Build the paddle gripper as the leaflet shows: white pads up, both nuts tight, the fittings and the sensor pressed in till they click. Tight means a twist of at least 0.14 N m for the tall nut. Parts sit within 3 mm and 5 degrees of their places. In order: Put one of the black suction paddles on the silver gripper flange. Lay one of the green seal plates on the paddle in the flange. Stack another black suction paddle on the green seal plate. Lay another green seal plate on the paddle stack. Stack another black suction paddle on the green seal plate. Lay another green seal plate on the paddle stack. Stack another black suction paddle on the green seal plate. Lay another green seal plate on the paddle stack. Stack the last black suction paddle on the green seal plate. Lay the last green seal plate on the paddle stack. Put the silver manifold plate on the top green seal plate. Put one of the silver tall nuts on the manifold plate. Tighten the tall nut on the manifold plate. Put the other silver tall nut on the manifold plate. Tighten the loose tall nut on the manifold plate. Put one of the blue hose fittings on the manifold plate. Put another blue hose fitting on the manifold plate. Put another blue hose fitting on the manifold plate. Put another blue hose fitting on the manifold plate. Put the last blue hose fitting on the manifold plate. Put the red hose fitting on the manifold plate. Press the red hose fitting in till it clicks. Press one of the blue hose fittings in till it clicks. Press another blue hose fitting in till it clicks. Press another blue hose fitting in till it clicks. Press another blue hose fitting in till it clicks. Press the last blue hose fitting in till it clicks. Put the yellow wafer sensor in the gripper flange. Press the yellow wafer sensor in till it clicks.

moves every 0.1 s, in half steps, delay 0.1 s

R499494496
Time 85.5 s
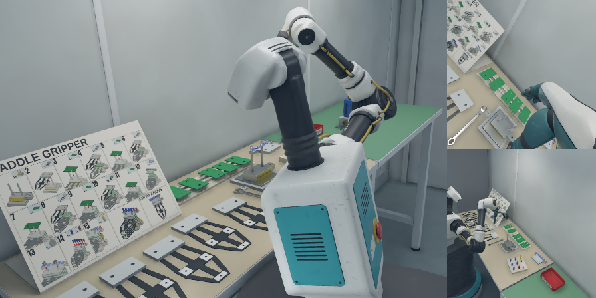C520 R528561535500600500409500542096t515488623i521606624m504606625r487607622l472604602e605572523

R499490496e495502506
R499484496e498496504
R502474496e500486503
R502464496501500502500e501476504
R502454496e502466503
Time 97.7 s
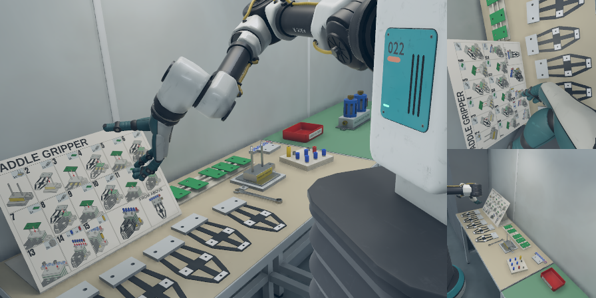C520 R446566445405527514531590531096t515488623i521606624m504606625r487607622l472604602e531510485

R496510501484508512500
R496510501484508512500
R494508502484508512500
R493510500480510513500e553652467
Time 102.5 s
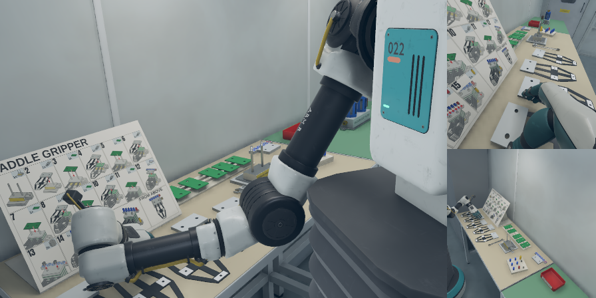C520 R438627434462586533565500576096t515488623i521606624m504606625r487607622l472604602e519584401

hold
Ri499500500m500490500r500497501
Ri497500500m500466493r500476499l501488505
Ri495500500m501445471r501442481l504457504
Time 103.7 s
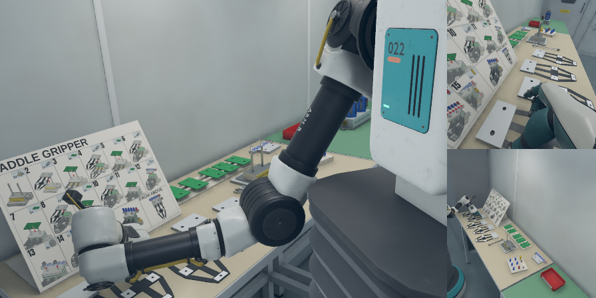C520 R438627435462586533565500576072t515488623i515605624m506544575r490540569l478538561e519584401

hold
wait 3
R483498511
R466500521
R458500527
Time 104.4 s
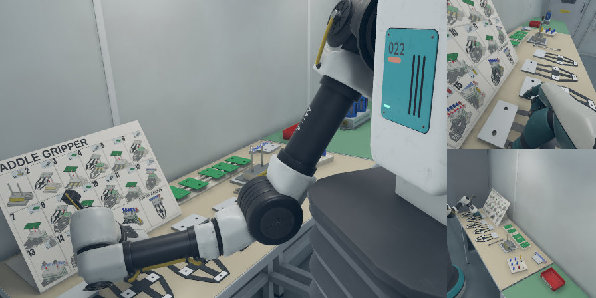C520 R436627436462586533565500576072t515488623i515605624m506543575r490540567l479539560e518584401

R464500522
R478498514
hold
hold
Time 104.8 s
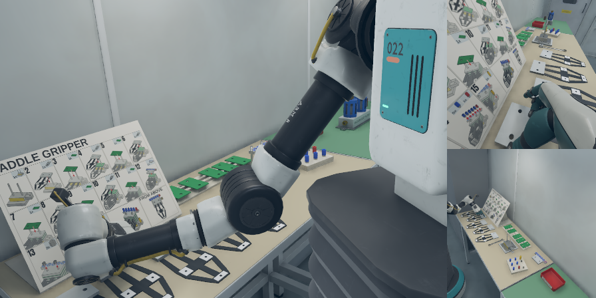C520 R430628440462586533565500576072t515488623i515605624m506543575r490540567l479539560e511579403

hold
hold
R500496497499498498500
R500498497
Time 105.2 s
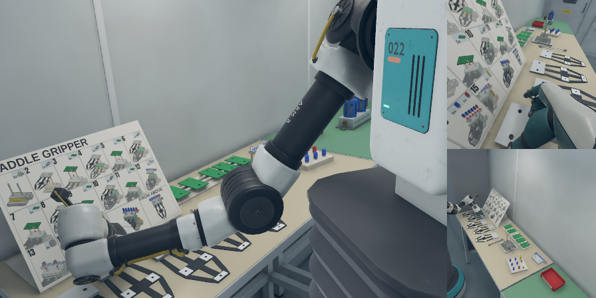C520 R430628440462586533565500576072t515488623i515605624m506543575r490540567l479539560e511579403

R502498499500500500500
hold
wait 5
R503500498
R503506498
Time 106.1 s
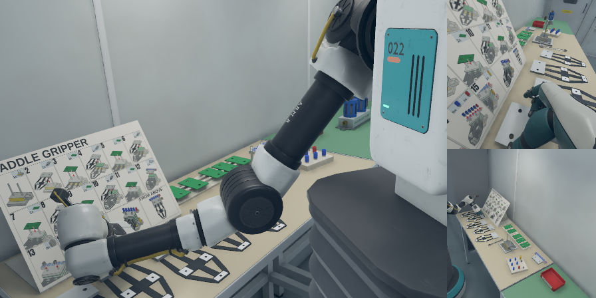C520 R430628440462587532564500577072t515488623i515605624m506543575r490540567l479539560e511579403

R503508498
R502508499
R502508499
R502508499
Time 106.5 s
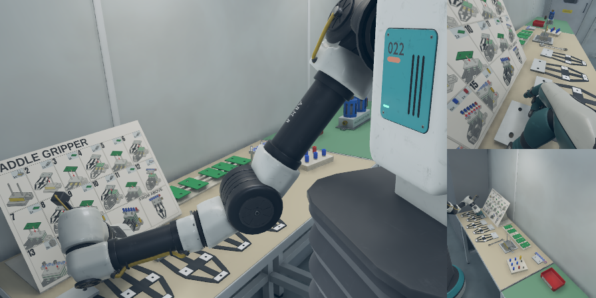C520 R430630440462587532564500577072t515488623i515605624m506543575r490540567l479539560e510579403

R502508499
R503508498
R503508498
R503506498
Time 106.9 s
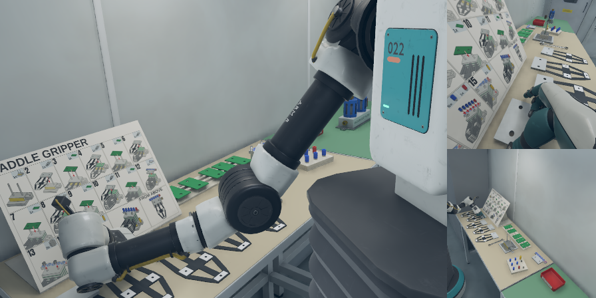C520 R430632440462587532564500577072t515488623i515605624m506543575r490540567l479539560e510578403

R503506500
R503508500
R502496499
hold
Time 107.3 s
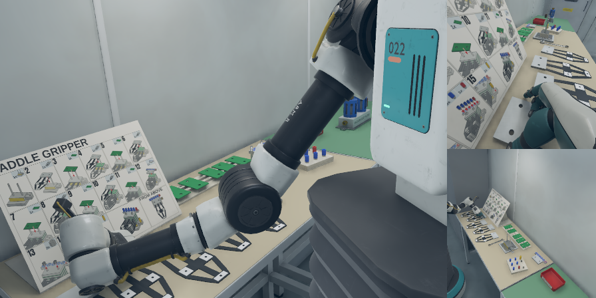C520 R430633440461587532564500577073t516486623i515605624m506543575r490540567l479539560e510578403

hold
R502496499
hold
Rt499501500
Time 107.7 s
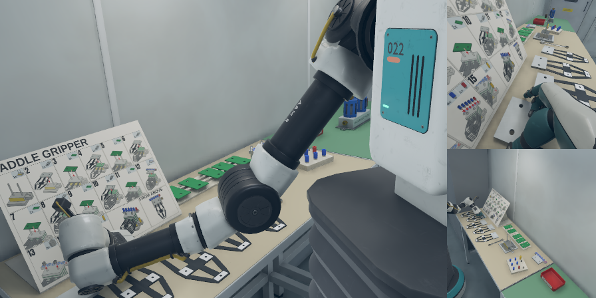C520 R430633440462587532564500577072t516487623i515605624m506543575r490540567l479539560e510578403

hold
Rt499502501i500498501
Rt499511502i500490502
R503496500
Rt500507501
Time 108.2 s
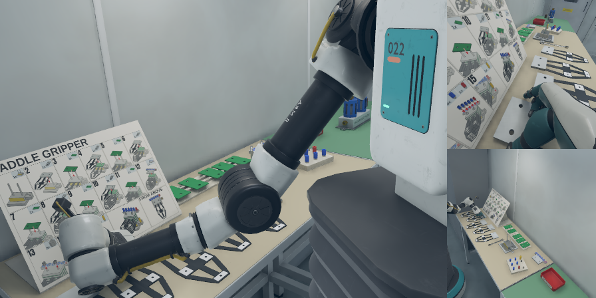C520 R430633440462587532564500577069t515489623i515602625m506543575r490540567l479539560e510578403

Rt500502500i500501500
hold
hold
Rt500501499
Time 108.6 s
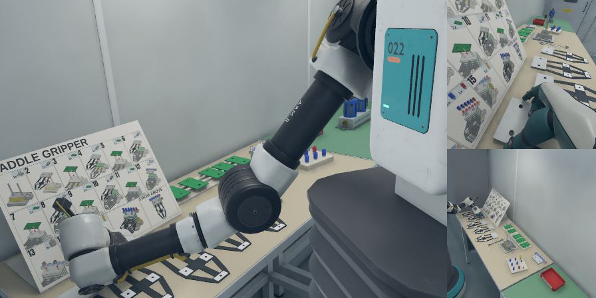C520 R430633440462587532564500577059t515497625i515599625m506543575r490540567l479539560e510578403

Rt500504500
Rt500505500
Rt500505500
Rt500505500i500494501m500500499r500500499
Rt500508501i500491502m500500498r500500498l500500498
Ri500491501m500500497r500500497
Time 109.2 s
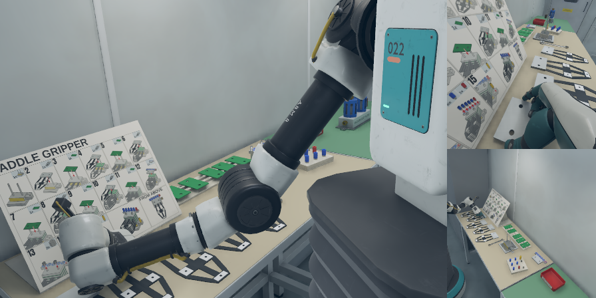C520 R430633440462587532564500577053t516502624i515597626m506543574r490540566l479539560e510578403

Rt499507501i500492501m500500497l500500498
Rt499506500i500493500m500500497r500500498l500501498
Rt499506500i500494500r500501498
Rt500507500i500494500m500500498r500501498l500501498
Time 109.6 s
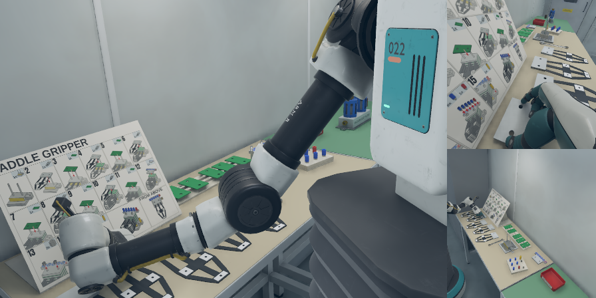C520 R430633440462587532564500577045t516507625i515590627m506544570r490540563l479540557e510578403

Rt500508500i500492501r500501498
Rt500510500i500491501m500500498
Rt500509500l500500499
Rt500502501i500498501m500500501r500500501l500499501
Rt499489500i499509499m500500504r500500502l501499503
Rt499481498i500516497m500500506r499500503l500499504
Rt499480497i500517496l500499503
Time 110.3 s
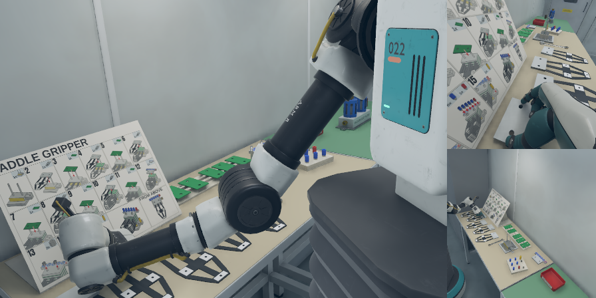C520 R430632440462587532564500577046t516506626i515590627m506543570r490541562l479539556e510578403

Rt499487496i500511496r500500502l500500502
Rt500496499i500503499
Ri500501500r500499501
Ri500501500r500499501
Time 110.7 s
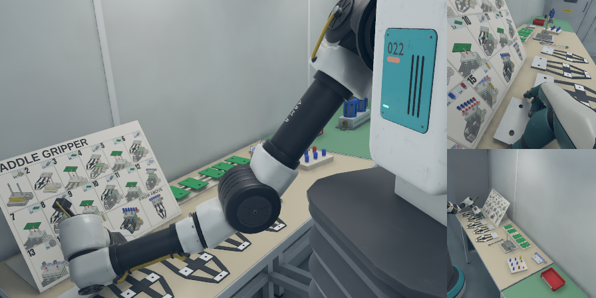C520 R430633440462587532564500577072t515487623i515605624m506544574r490541565l479539560e510578403

hold
hold
hold
hold
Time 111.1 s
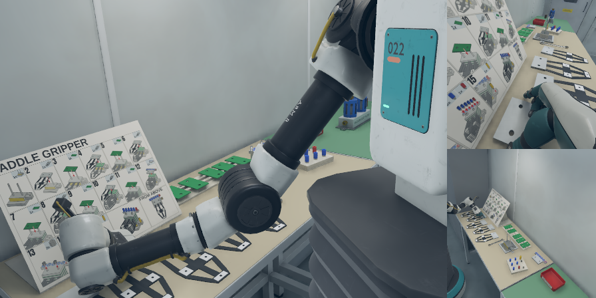C520 R430633440462587532564500577071t515488623i515605624m506544574r490540566l479539560e510578403

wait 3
R502484499
R502472499
R503464498
R503466498
R503476498
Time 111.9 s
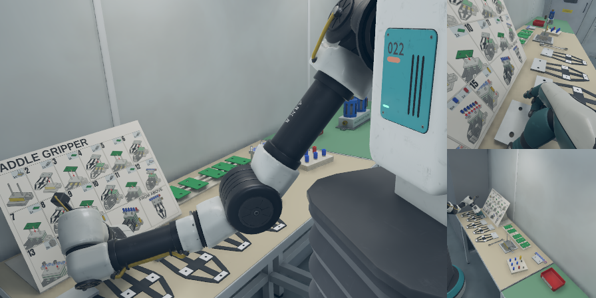C520 R430629440462587532564500577072t515487623i515605624m506544574r490540566l479539560e510579403

hold
hold
hold
R502492499
R503488498
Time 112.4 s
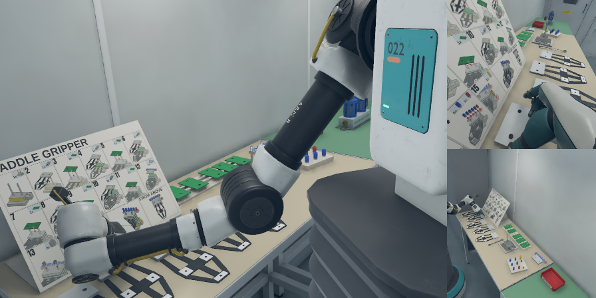C520 R430627440462587532564500577072t515487623i515605624m506544574r490540566l479539560e511579403

hold
hold
hold
hold
R502498499
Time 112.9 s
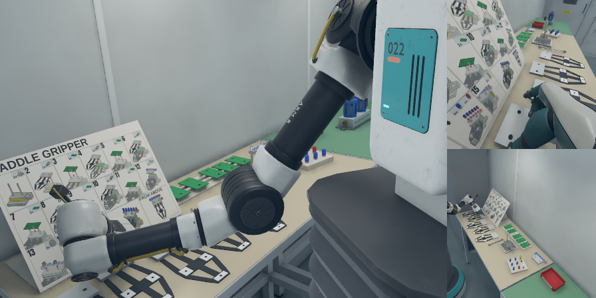C520 R430626439462587532564500577072t515487623i515605624m506544574r490540566l479539560e511579403

R502502499
R501504502
R501506502
R502506499
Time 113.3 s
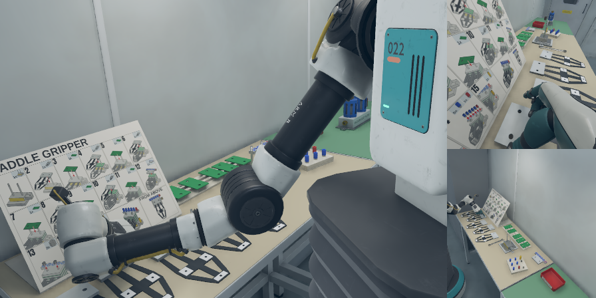C520 R430627440462587532564500577072t515487623i515605624m506544574r490540566l479539560e511579403

R503508498
R503508498
R502508499
R502508499
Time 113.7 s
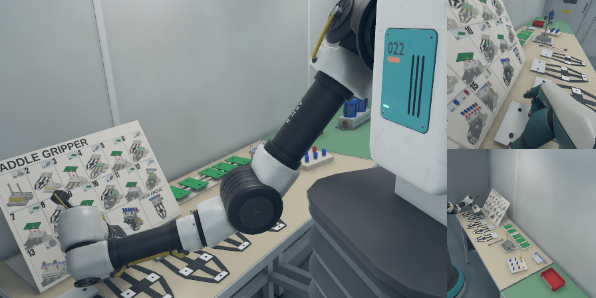C520 R430629440462587532564500577072t515487623i515605624m506544574r490540566l479539560e511579403

R502508499
R502508499
R502508499
R504508499
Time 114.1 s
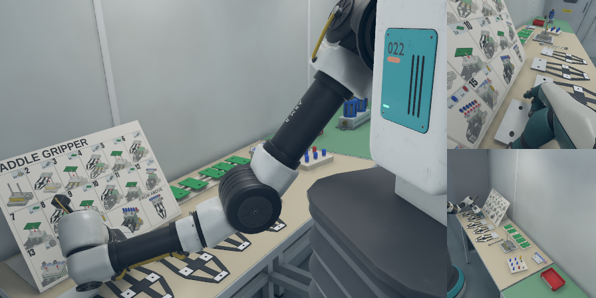C520 R430631440462587532564500576072t515487623i515605624m506544574r490540566l479539560e510579403

R504506499
R504508499
R502508499
R502496499t500501500
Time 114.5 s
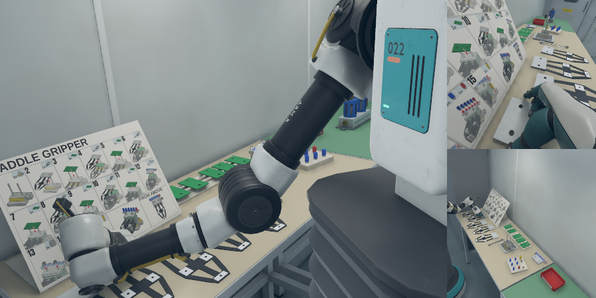C520 R430633440462587532564500577073t516487623i515605624m506544574r490540566l479539560e510578403

hold
Rt498502501
R502496499t499500500
hold
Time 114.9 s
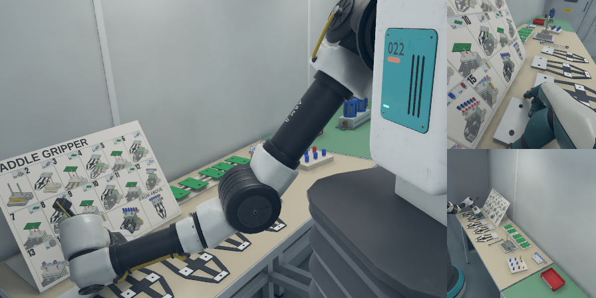C520 R430633440462587532564500577071t515488623i515605624m506544574r490540566l479539560e510578403

hold
Rt500503501i500499500
Rt500507501i500495501
Ri500495501
Rt500505500i500497500
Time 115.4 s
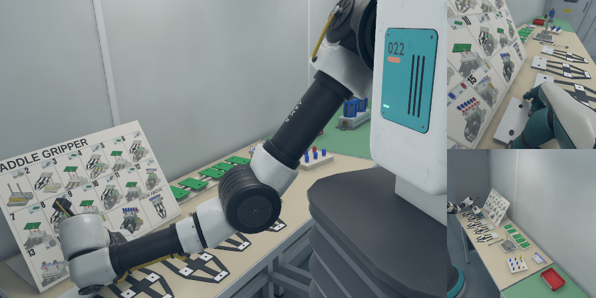C520 R430633440462587532564500577065t515492624i515600625m506544574r490540566l479539560e510578403

Rt500505500i500504499
Rt500505500
Rt500506500
Rt500506501i500497501
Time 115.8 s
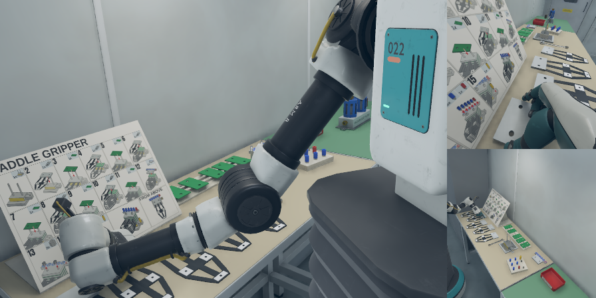C520 R430633440462587532564500577058t515498624i515599626m506544574r490540566l479539560e510578403

Rt500507501i500493502m500500498r500500499l500500498
Rt500508501i500491502m500500497r500500498
Rt500506500i500495501r500500497l500500497
Rm500500498
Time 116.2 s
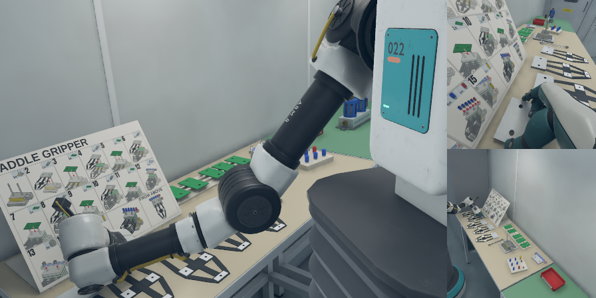C520 R430633440462587532564500577051t516503625i515596627m506544572r490540565l478539558e510578403

Rt499505500i499495501r500501498
Rt499506500i500494501m500500498l501501499
Rt499508500i500493501r500501499
Rt500509500i500492501m500500498r500500499l500501499
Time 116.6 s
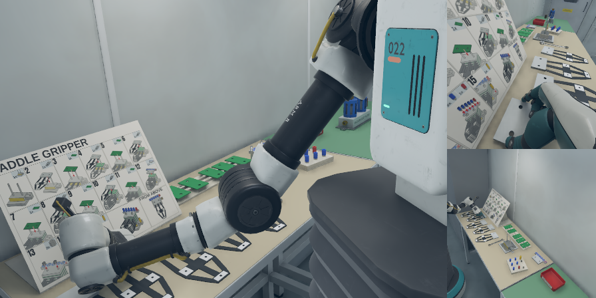C520 R430633440462587532564500577048t516506625i515594627m506544570r490541562l479540556e510578403

Rt500508500l500500499
Rt500501501i499500500m500500501r500500501l500499500
Rt499488500i499509498m500500504r500500502l500499503
Rt499481498i499514496m500500506r500499504l501498503
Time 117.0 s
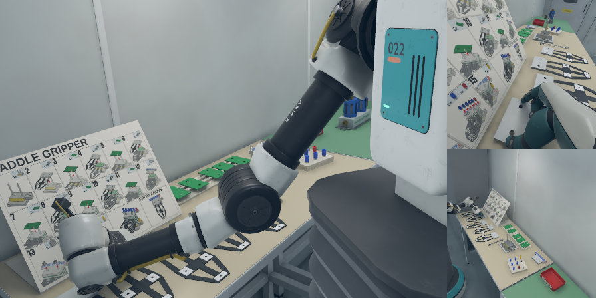C520 R430633440462587533564500577046t516507625i516591628m506544569r490541562l479540556e510578403

Rt499481497i500515496
Rt499488497i500509497r500500502l500500502
Rt500497499i500503499
Ri500499500
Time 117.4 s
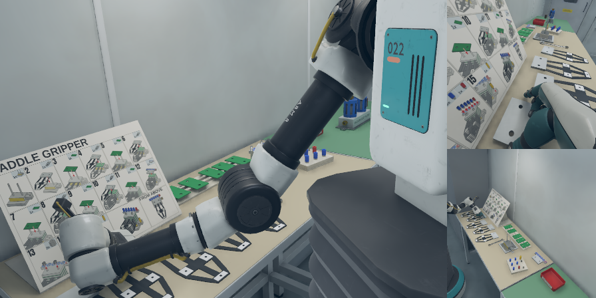C520 R430633440462587532564500577072t515487623i515606624m506544574r490540565l479538559e510578403

hold
hold
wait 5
R503494500
hold
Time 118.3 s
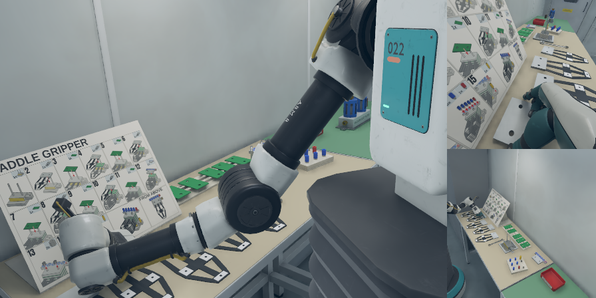C520 R430633440462587532564500577070t515488623i515601625m506544574r490541566l478539560e510578403

hold
hold
R503484498
R503472498
R502464499
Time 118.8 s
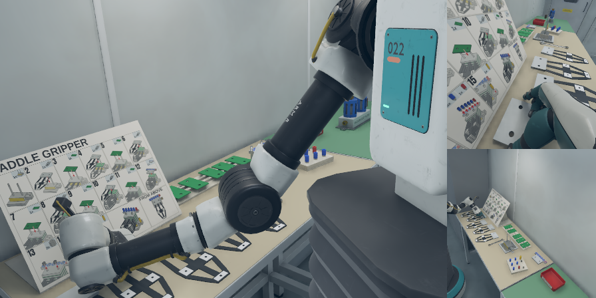C520 R430632440462587532564500577070t515488623i515601625m506544574r490541566l478539560e510579403

R502468499
R502476499
hold
hold
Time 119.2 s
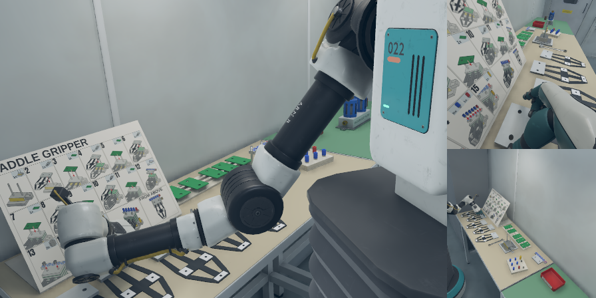C520 R430627440462587532564500577070t515488623i515601625m506544574r490541566l478539560e511579403

hold
R503492498
R505488496
hold
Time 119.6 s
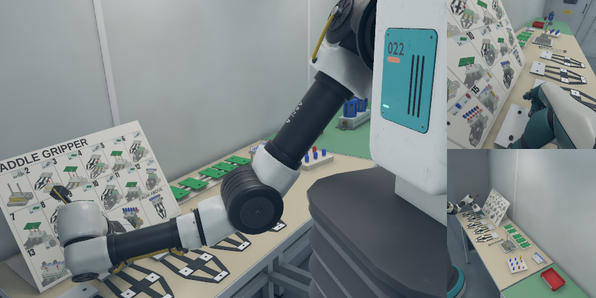C520 R430626440462587532564500577070t515488623i515601625m506544574r490541566l478539560e511579403

hold
R502496499
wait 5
R502498499
R502502499
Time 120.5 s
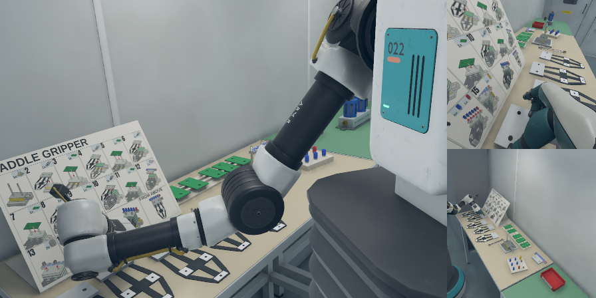C520 R430625440462587532564500577070t515488623i515601625m506544574r490541566l478539560e511579403

R502504499
R502506499
R502506499
R502506499
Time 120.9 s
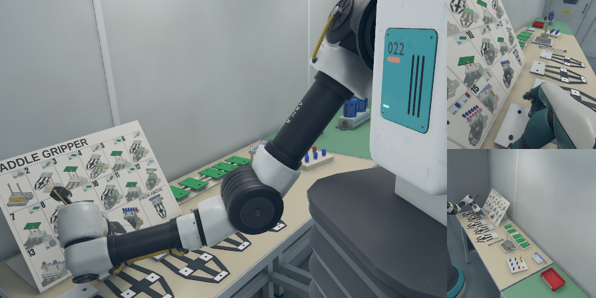C520 R430627440462587532564500577070t515488623i515602625m506544574r490541566l478539560e511579403

R502506499
R502508499
R502508499
R503508498
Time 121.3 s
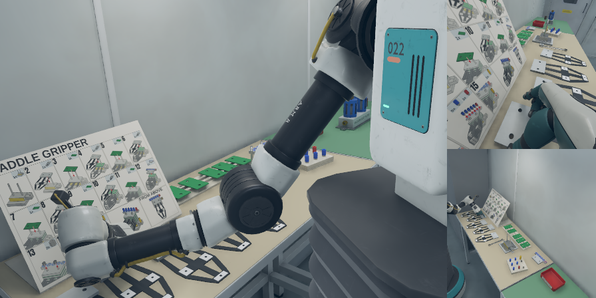C520 R430629440462587532564500577070t515488623i515602625m506544574r490541566l478539560e510579403

R503508498
R503508498
R502508499
R502508499
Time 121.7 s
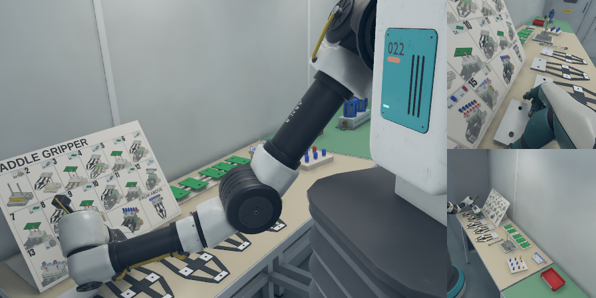C520 R430631440462587532564500576070t515488623i515602625m506544574r490541566l478539560e510579403

R502508499
R503508500
R504508499
R502508499
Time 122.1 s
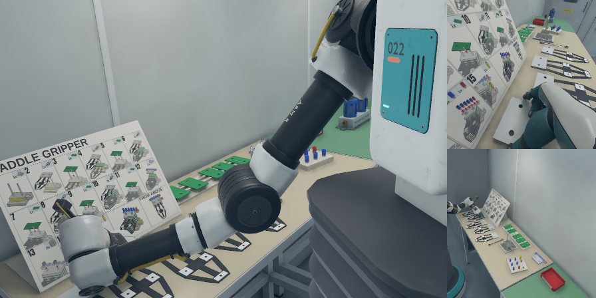C520 R430634440462587532564500576070t515488623i515602625m506544574r490541566l478539560e510578403

R502508499
R502508499
R502496499
Ri500505498
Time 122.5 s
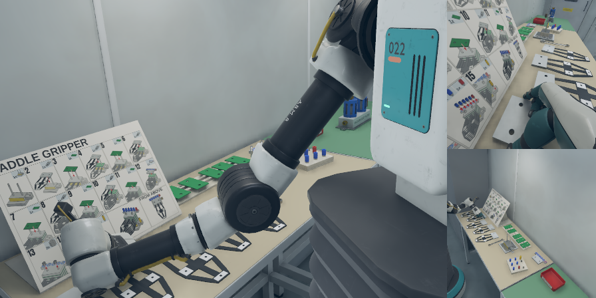C520 R430635440462587532564500577070t516488623i515602625m506544574r490541566l478539560e509578403

hold
R502496499i500506498
Ri500506498
Ri500504498
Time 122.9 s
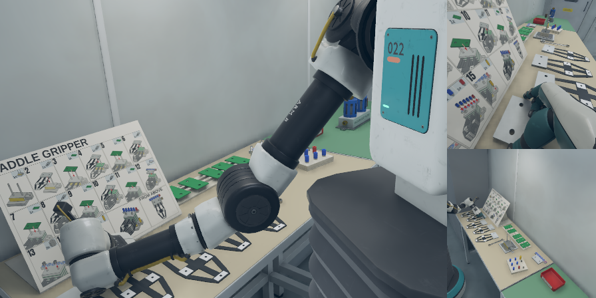C520 R430635440462587532564500577072t515488623i515605624m506544574r490541566l478539560e509578403

Rt500508502i500496502
Rt500510502i500494502
Rt500509501i500488502
Rt500506500
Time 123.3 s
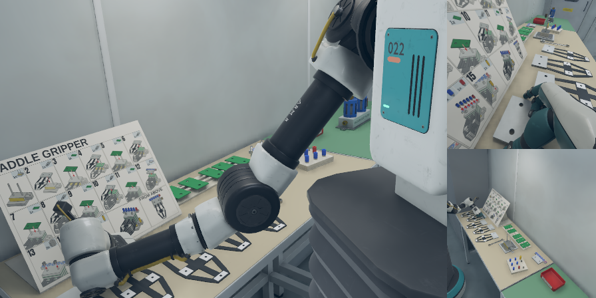C520 R430635440462587532564500577065t516493624i515602625m506544574r490541566l478539560e509578403

Rt499505500i500496500
Rt499506501i500495501
Rt499517502i500484502m500500498r500500498l501501498
Rt500528501i501472501m500500497r500500497
Rt500533500i501468500m500500497l501500497
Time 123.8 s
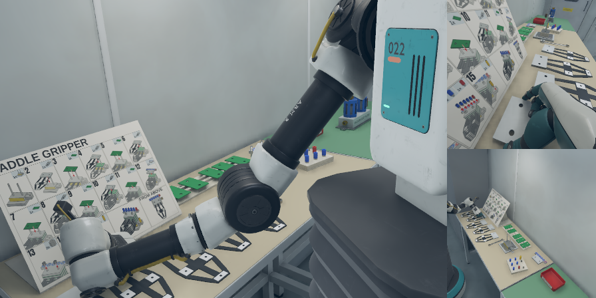C520 R430635440462587532564500577059t516496624i516596625m506544573r490541565l479539559e509578403

Rt500533499i501468499m500500497r500500497l500500497
Rm500500497r500500497
Rm500500497l500500498
Rm500500497r500500497l501501498
hold
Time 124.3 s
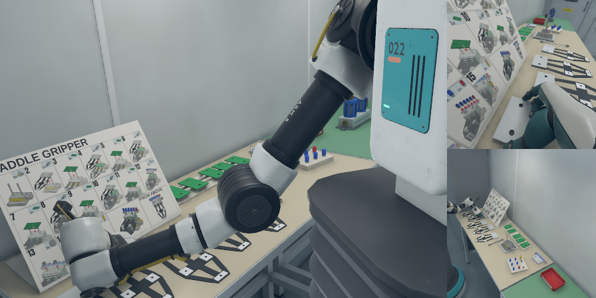C520 R430635440462587532564500577058t516497624i515595625m506544569r491540560l479540555e509578403

R503492498m500500497r500501497l500501498
R503478500
R506454511498496501500m500500497r499501498l500500498
R510426530497490500500
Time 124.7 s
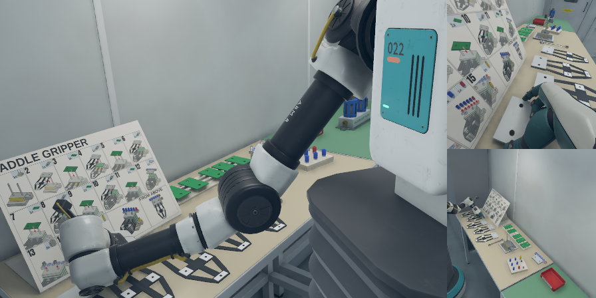C520 R430633440462587532564500577058t515497624i515595625m506544565r491541557l479541553e510578403

R522412551496484498500
R529406574495478496500m500501499r500501499l500501499
R534410587493472498500
R536414593494468499500
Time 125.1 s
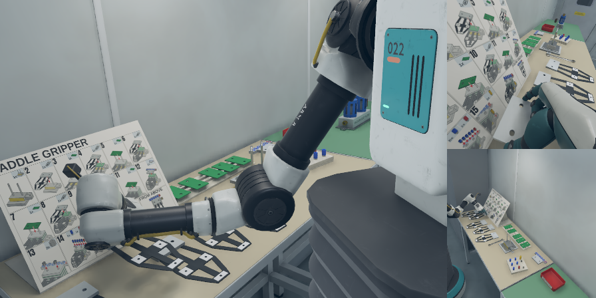C520 R434617451460588524555502584058t515497624i515595625m506544563r490542556l478541551e517583413

R540414595496464498500
R540416595496462498500
R538420589497464500500
R530430575499468498500
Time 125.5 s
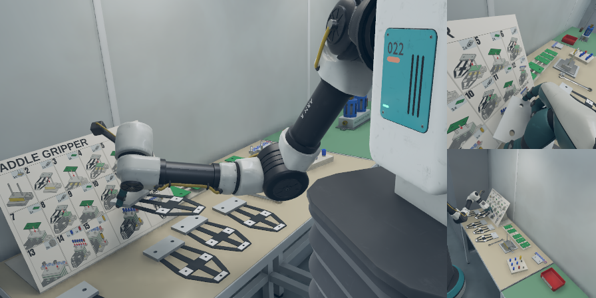C520 R441602469456589511533505594058t515497624i515595625m506545563r490542556l478542551e529582439

R523444556499476498500
R514462535499484498500
R508478517500492500500
R504488505500496500500
